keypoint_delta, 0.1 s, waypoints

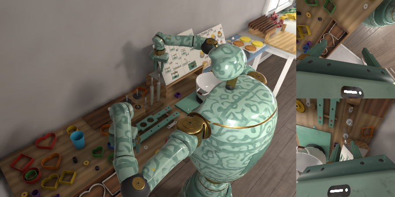R 69 828 1267, 0 100 0, -94 0 34, 32. L -102 825 641, 0 100 -1, 95 0 -31, 110. Base. Camera 1943, 0 65 76, 100 0 0

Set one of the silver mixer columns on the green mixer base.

R498501503503501498496500504 L501499500 B500500500
